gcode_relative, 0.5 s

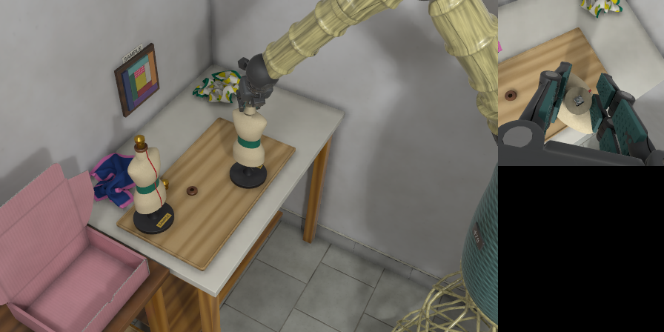R 722 -486 315, 16 -53 -83, -96 -28 0, 35. Base. Camera 695 712 1276, 1 -70 -72, -100 -3 1

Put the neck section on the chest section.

G91 G1 X0.0 Y-0.3 Z-6.0 A0.0 B0.0 C0.0 S57.6
